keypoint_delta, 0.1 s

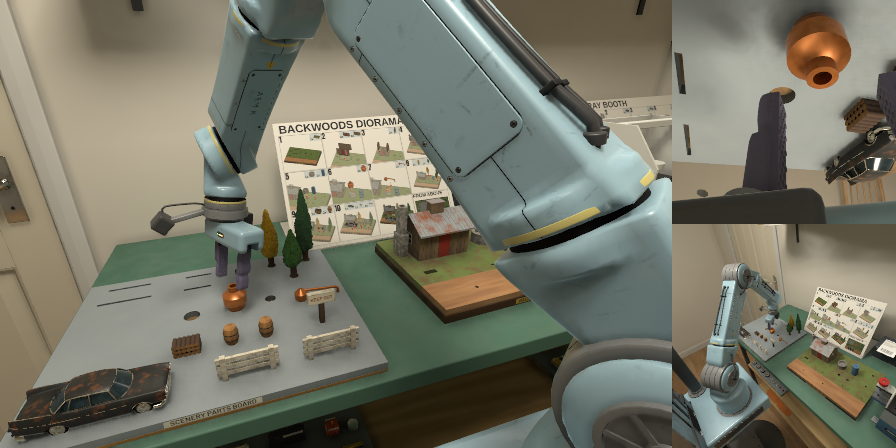R -194 291 512, -14 98 -15, 73 0 -68, 49. Base. Camera 370, -1 39 92, 100 3 0

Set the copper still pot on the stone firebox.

R500512500
